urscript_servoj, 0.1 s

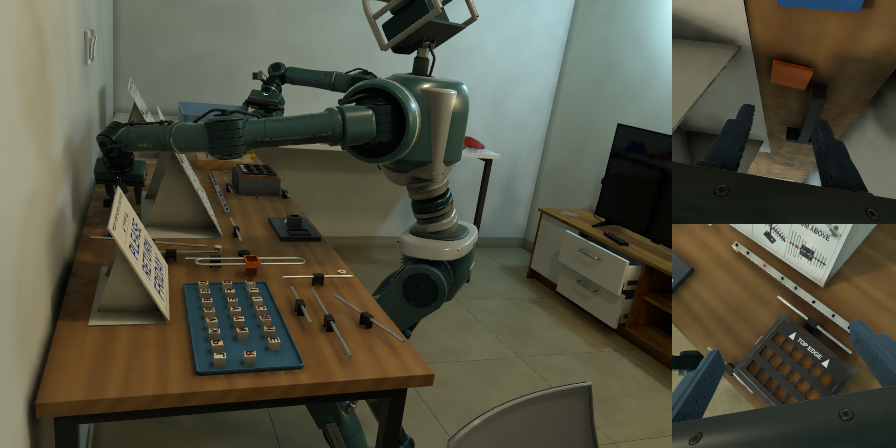R joints 96 36 -99 45 136 -86 -86, 606 -243 213, -2 64 -77, 100 3 1, 110. L joints 78 42 -89 48 120 -61 116, 647 306 73, 30 -50 -82, 86 51 0, 51. Torso joints 352. Base. Camera -353 1438 509, 34 -89 -30, -92 -39 11
servoj([1.6755, 0.6358, -1.7193, 0.7820, 2.3775, -1.4978, -1.4924]) # right
rq_move(0) # right
servoj([1.3677, 0.7267, -1.5465, 0.8303, 2.0923, -1.0579, 2.0176]) # left
rq_move(136) # left
set_torso([0.352])
set_base([0.000, 0.000, 0.0000])

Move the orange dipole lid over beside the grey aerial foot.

servoj([1.6753, 0.6345, -1.7194, 0.7802, 2.3776, -1.4983, -1.4927]) # right
servoj([1.3475, 0.7124, -1.5422, 0.8052, 2.0946, -1.0515, 2.0098]) # left
